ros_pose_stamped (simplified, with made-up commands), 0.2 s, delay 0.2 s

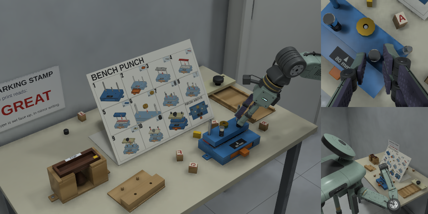R 609 -28 897, 43 18 -88, 41 -91 1, 24. Base. Camera 171 993 1657, 50 -66 -55, -80 -60 -1
pose: {position: {x: 0.6090, y: -0.0285, z: 0.8973}, orientation: {x: -0.949, y: -0.203, z: -0.238, w: 0.046}}
gripper: {position: 0.0236}
base: {forward: 0.0000, left: 0.0000, turn_left: 0.000}

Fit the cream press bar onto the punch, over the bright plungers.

pose: {position: {x: 0.6096, y: -0.0293, z: 0.9297}, orientation: {x: -0.950, y: -0.199, z: -0.238, w: 0.045}}
base: {forward: 0.0001, left: 0.0002, turn_left: 0.000}
